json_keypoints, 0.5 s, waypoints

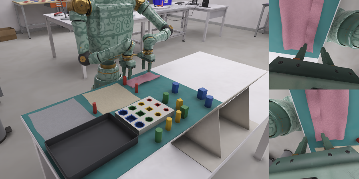R 345 -89 789, -6 -1 -100, 100 0 -6, 47. L 346 89 788, -7 0 -100, -100 0 7, 47. Base. Camera 1281 -857 1367, -65 58 -49, 66 75 1
{"right": {"points": [352.5, -88.1, 909.1, 311.9, -88.9, 791.3, 378.9, -88.8, 787.3]}, "left": {"points": [354.2, 89.3, 907.7, 312.8, 88.7, 790.2, 379.6, 88.9, 785.7]}, "base": [0.0, 0.0, 0.000]}

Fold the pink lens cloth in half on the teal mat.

{"right": {"points": [418.7, -88.2, 912.7, 383.4, -88.7, 793.2, 450.5, -88.5, 792.2]}, "left": {"points": [420.8, 88.8, 912.1, 385.2, 88.4, 792.7, 452.1, 88.7, 791.5]}, "base": [0.1, 0.0, 0.000]}
